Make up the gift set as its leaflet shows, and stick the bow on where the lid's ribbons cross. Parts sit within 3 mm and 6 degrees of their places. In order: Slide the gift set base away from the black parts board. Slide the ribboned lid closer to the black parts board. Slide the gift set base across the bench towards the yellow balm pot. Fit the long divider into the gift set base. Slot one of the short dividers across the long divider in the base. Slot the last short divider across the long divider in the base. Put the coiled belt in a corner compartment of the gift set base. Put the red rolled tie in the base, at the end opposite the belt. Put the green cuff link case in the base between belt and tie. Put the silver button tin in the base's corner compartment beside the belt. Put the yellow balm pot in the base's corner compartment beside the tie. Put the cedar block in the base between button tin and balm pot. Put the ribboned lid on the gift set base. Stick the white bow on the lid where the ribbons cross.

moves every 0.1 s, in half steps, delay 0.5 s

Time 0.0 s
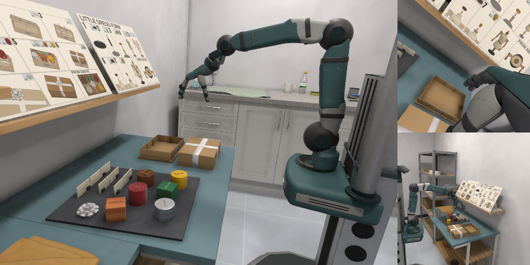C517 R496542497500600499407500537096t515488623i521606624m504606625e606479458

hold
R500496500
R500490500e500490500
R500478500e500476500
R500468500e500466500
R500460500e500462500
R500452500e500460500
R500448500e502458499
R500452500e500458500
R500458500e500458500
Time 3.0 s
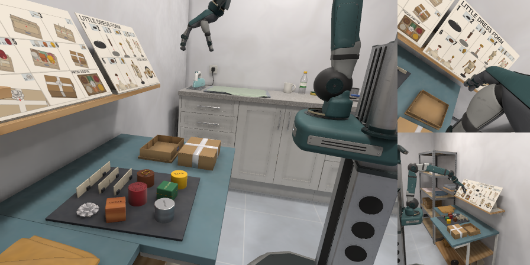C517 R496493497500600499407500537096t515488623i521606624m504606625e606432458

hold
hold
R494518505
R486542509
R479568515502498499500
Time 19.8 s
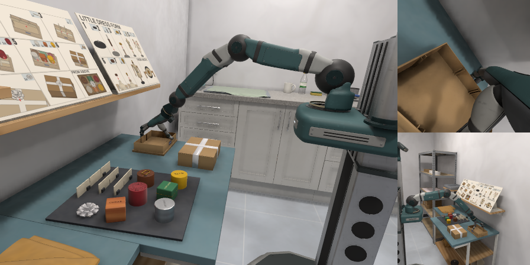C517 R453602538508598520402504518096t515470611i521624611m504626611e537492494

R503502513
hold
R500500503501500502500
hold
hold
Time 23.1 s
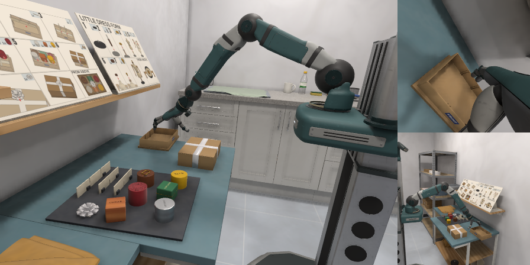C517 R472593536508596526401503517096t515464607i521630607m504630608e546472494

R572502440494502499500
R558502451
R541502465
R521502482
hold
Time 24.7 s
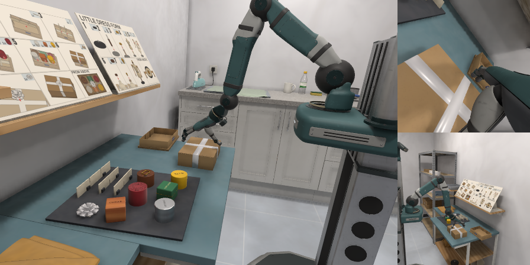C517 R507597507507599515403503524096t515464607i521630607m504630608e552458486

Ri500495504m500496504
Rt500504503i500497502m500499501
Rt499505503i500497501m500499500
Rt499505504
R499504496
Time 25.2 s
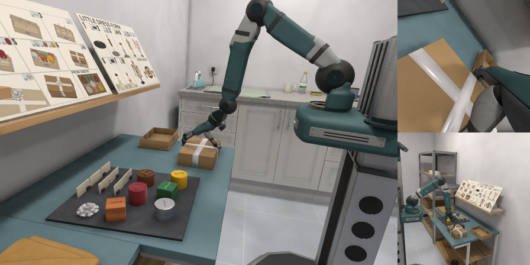C517 R507601507508599514403505524096t515463606i521630607m504630608e550461487

R492500491
R487498485500498503500i500499501
R481500480498498504500t501504503
R478500477497498503500i500498502
R475500474497496503500t503504503m500500501
R473500473
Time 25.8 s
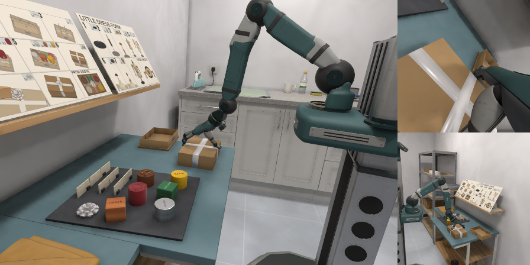C517 R507601507509599514403505525096t515464606i521627608m504628609e550461487

R471502472497496503500
R472502469497498503500i499498501
R470502468497498503500
R470502470497496503500
R471500472497496503500t501503502
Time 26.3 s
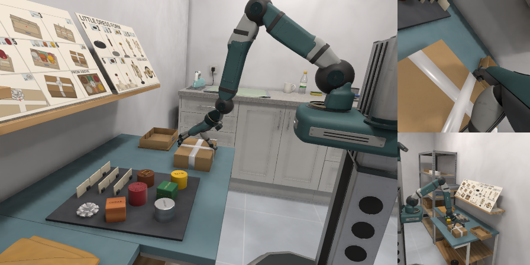C517 R502600502507599512403505522096t514465607i521627609m504628609e548461484

R471502472i500497502
R474502472497498503500m500499500
R478502477498498501500
R481502480498498501500
R484502484498498501500
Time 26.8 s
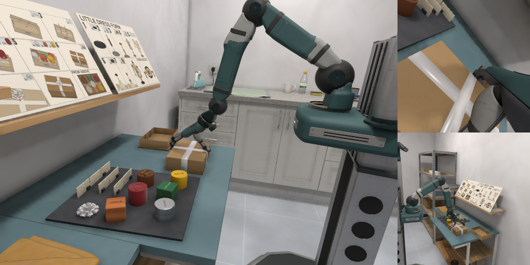C517 R495600494507599509402505519096t516465607i520627609m504628610e546462479

R492502491
hold
R499502498
hold
hold
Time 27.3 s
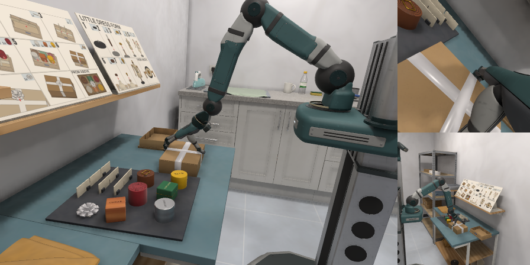C517 R489600488506600507401504516096t516465607i520627609m504627610e544463476

R491502502
R483502504t500503502i501497502
R474502506
R467500507
R461502506
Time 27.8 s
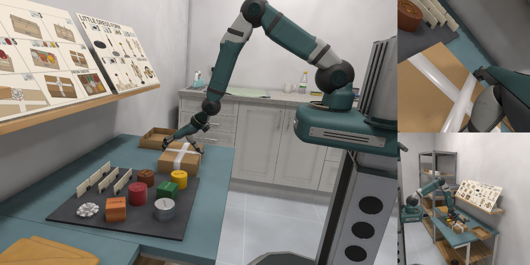C517 R488600487506600507401505516096t515465607i520627609m504627610e543464475

R457502507i500498501
R455502509t500504503
R452502509500500503500
R452502509t501504503
R451500510
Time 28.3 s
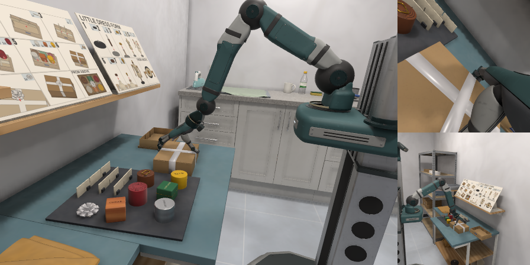C517 R482600488506600507401505516096t515464607i521626610m504627610e542465475

R448502510
R448502510
R451502510
R451502510
R452502509i499499501
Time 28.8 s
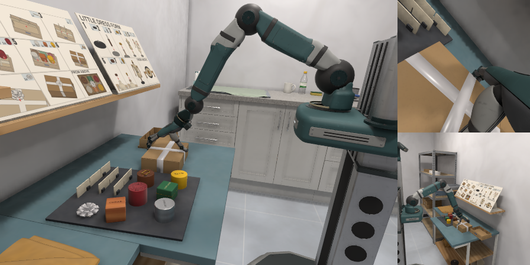C517 R470600490506600506401505516096t515465607i521626610m504627610e539470475

R457502507500500503500
R461502506
R465502505
R471502506
R475502505
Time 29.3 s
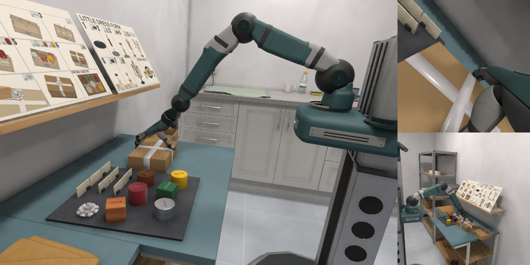C517 R456600493506600506401505515096t515464607i521626610m504627610e536477475

hold
R496500501
Ri500498501
hold
Rt501502502
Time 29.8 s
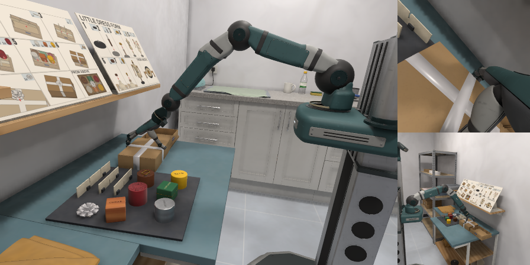C517 R447600494506600506401505515096t515465607i521627609m504627610e533483476

R500498503t500501500i500499500
R500492503t500501500i500501499m500501499
R501478507t500501500
R503466513500502500500
R505468535500504500500t500499500i500502499m500501499
R508478556503506500500m500502499
R511490579507502499500t500498499
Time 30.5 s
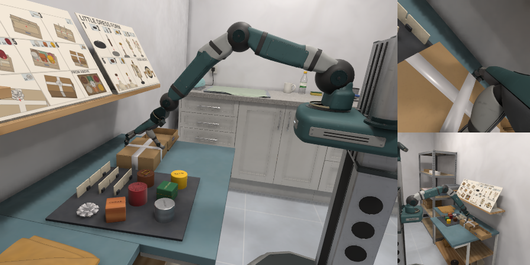C517 R446600494505600506401504515096t516465607i521626609m504627610e533484476

R514498592512498498500i500501499
R515502599514496498500
R517502601516494497500i500501499
R515500602516494497500
R517502601516494497500
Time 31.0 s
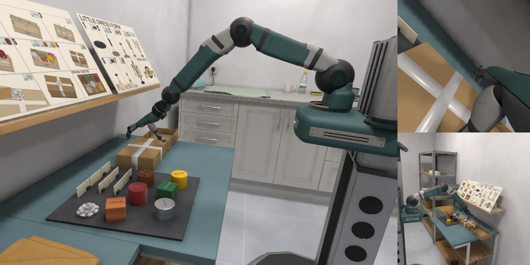C517 R447594500505600506402504518096t516465607i521628608m504629609e535480478

R518504600514498498500
R516502594510500499500
R512502573507502499500
R510500552503504500500
R506500529
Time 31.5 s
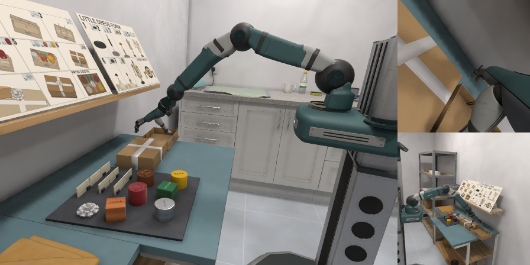C517 R451593527507598519401504515096t516464606i521630607m504630608e538483489

hold
hold
hold
R501518502
R501538502
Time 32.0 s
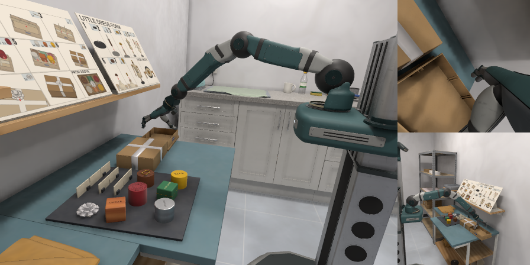C517 R454594547508596527401504515096t516464606i521630607m504630608e540489498

R500544500
R500536500
R502522499
hold
hold
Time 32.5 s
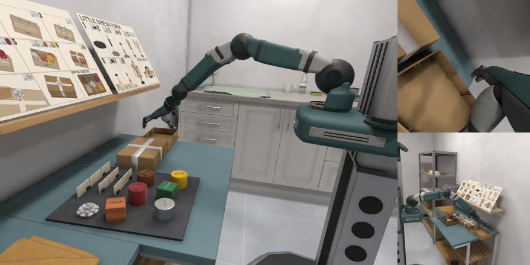C517 R454596550508596527401504516096t516464606i521630607m504630608e540490498

hold
Rt500507507i500489509m500489509
Ri500499501m500500501
Rt500506504i500497502m500499500
Rt500498497i501500500m500495504
Rt500502500i500495503m500495503
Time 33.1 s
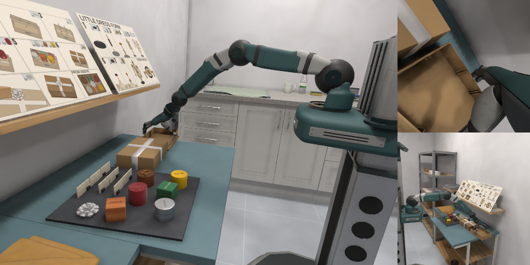C517 R454603550508596527401504516096t516464606i521630607m504630608e539496499

Ri500495503
hold
Rt500503502i500497502m500499500
Rm500498501
hold
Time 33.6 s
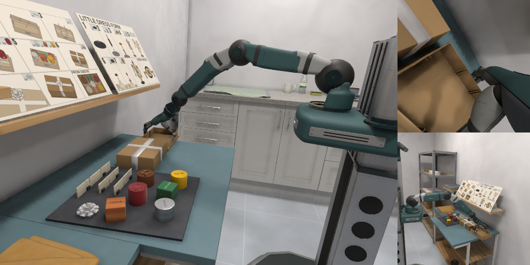C517 R454603550508596527401504516096t515468610i521625611m504624614e539496499

R507502499
R516502497503500500500
R526502497
R532502494
R536500493
R540502492502500499500
R546502493503500500500
R550502492503500500500m500498501
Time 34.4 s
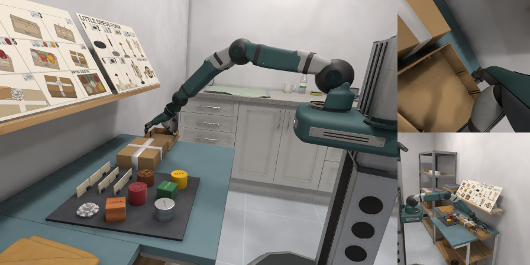C517 R456603550508596528401504516096t515469610i521623612m504623614e540495499

R553502492503500500500t501502502
R553502492504500499500t501501501i500498501
R556502492
R560502491503500497500
R563500491503500497500t500502502
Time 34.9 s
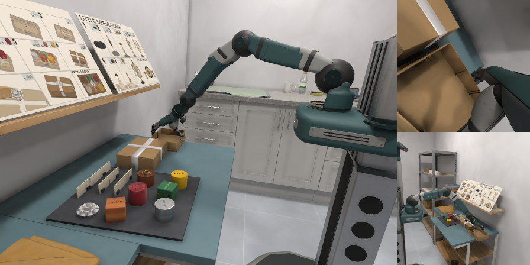C517 R466603548508595529401504516096t515469610i521623613m504623614e542487499

R563502491504500499500
R565502490504500499500
R566502489504500499500i500498502
R563502481m500498501
R559502471502500499500t501503501i500497502
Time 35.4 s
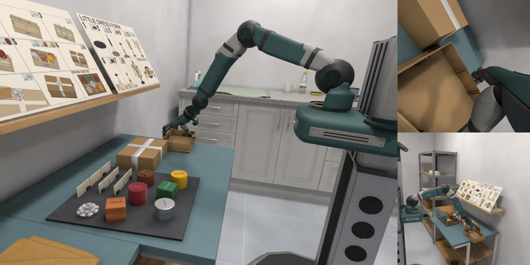C517 R481603546509594532401504516096t515468610i521622613m504622615e546478500

R551502458499500498500t501503502
R539502447494502499500m500498501
R527500441488504502500
R517502436486508502500i500498501
R510502434484510503500
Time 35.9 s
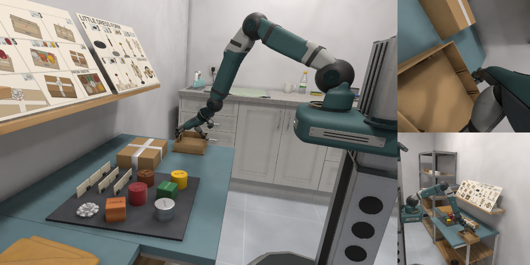C517 R498603542509593536401503516096t515469611i521623613m504622615e551471501

R507502434484510503500
R506500435484510503500
R507500437485510504500
R507500440485510504500
R507500440485508504500
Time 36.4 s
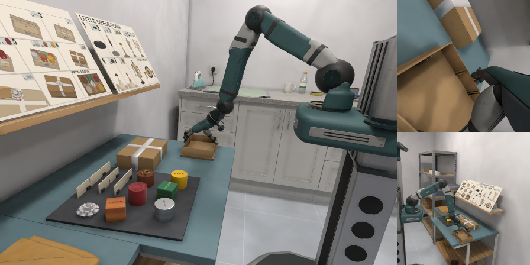C517 R507603528509595529402504519096t515469611i521622613m504621616e552466497

R507500442487508503500
R505500446488508505500
R506502451488508505500
R504502452490506503500
R505500456490506503500
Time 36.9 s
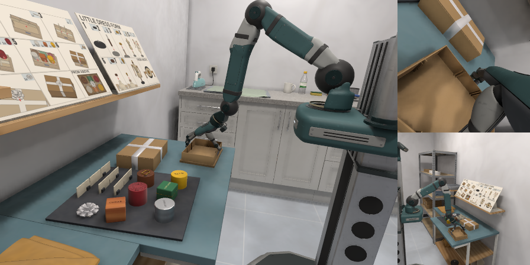C517 R509603512508598516404504526096t515469611i521622614m504621615e550463490

R505500459490506503500
R505502465493504504500
R503502469493504504500
R502502477
R501502489
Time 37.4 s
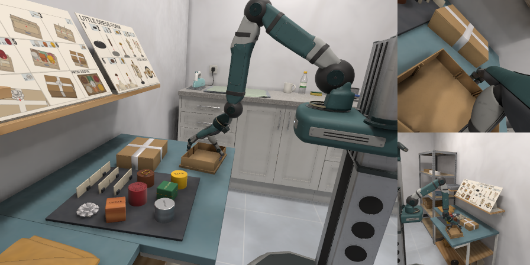C517 R511603497506600504406504533096t515469611i521622614m504621615e548462484

hold
hold
R500498500t501501501i500499501
R500492500m500499500
R500482500t500499499i500501499m500501499
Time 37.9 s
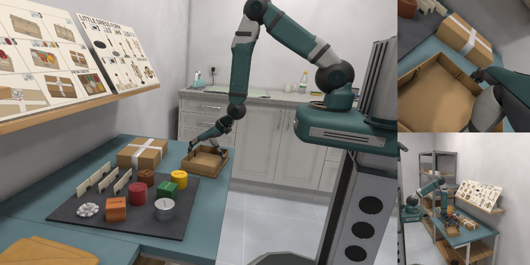C517 R512603488503600497407504537096t515469611i521622614m504621615e547461480

R501470502t500498497i500504497m500504497
R501460502t499496495i500507494m500507494
R500460500t500496496i500507495m500508494
R500474500i500504496
Ri500502498
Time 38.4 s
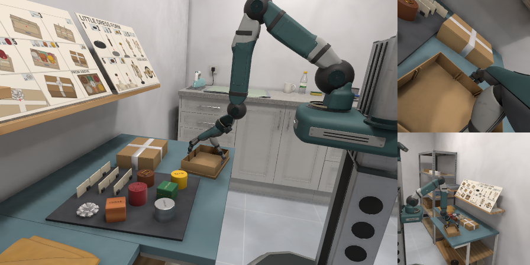C517 R512601488503600497407504537096t516469612i521621614m504621616e547460479

hold
hold
R500492484500496500500t500507507i500489510m501488510
R500484466502488499500t500512510
R501484439503480500500t500512509i500487510m500487510
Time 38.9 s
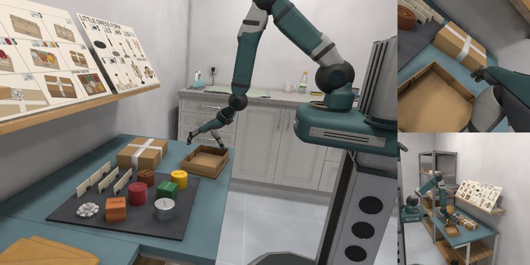C517 R512593488503600497407504537096t515464607i521629608m504630609e553453477

R502490415503472500500t500509505i500484509m500487508
R502494402504466499500t500505503i500485508m500487507
R500496401504464499500t500503502i500487506m500487505
R502498402504464499500t500503502i500488503m500487502
R502500402504464499500t500505502i500490501m500489500
R501500405506464501500t500509504i500488500m500488500
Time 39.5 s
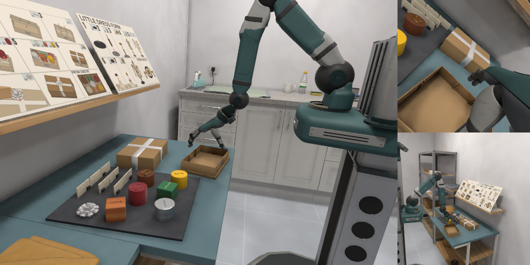C517 R513591481503600498404504529096t515474615i521619617m504619618e554450473

R501500405504466502500t500512505i500489500m500488500
R504500405504466502500i500488500m500488500
R504500405506464501500t500509502i500488500m500488500
R504500408507464502500t500507501i500489500m500488500
R503500407505464503500t500511500i500488500m500488500
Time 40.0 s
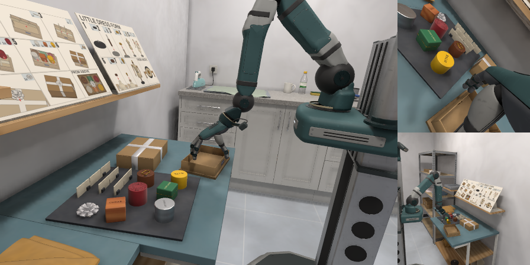C517 R513590457504600505400504497096t515481620i521597626m504599625e553449458

R504502405505466503500t500511500i500488500m500488500
R505502407505466503500t500510500i500487500m500488500
R505500407507466505500t500510500i500494500m500495500
R506498404505464506500t500510500i500495500m500495500
R506500401505464506500t500510500m500497500
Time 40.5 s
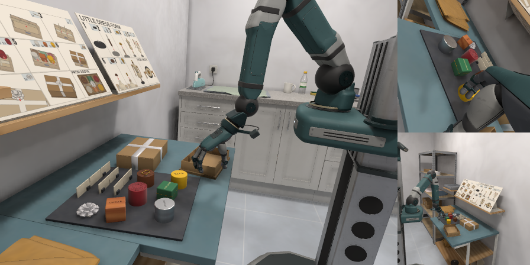C517 R514590434500599511406504466068t515496625i521579625m504580625e554449444

R508500400505466506500t500512500
R508500400505466506500t500513500
R508500397505466506500t500504500m500499500
R508500394505466509500t501506498i500496498m500497499
R508500391505466509500t500506500i501500500m500499500
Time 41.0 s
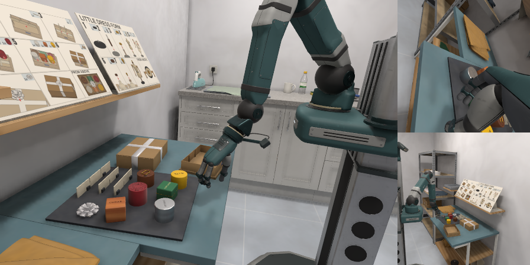C517 R514590410491598516422503438039t515512625i521565626m504566625e557451431

R509500389503468510500t500508498i500497499m500499499
R509500389503468510500t501511498i500495499m500498499
R510500390503470510500t500501500i500502500m500501500
R510500390502472509500
R508500391501474510500m500502501
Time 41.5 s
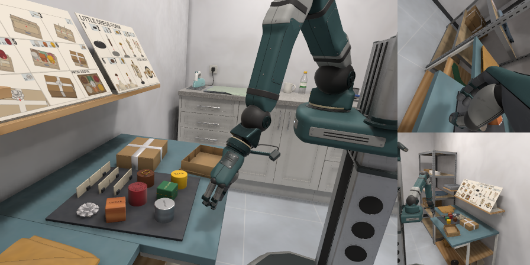C517 R515590387481597517443504418024t515524625i521563626m504563625e561454418

R508500391501476510500
R508500391501476510500
R508500391499478508500
R508500391499480508500
R507500393499480508500
